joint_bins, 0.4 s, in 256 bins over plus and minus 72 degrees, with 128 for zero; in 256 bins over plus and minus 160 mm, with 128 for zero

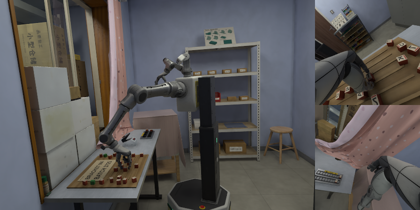R joints 87 90 -42 133 -85 92 -114, 407 -240 484, 0 0 -100, 100 0 0, 104, tips 9 -10 133, 25 112 135, 7 113 135, -11 113 131. L joints 51 90 -116 63 -50 75 -14, 273 700 35, 0 0 -100, 93 37 0, 17, tips 15 -27 134, 17 -74 136, 7 -46 80, -11 -43 71. Torso joints 733. Base. Camera -474 1725 598, 43 -89 -14, -90 -42 -7

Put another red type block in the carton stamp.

128 128 128 128 128 128 128 255 128 128 128 128 128 128 128 128 128 128 128 128 128 128 128 128 128 128 128 17 129 122 128 128 133 128 128 128 128 128 128 128 128 128 128 128
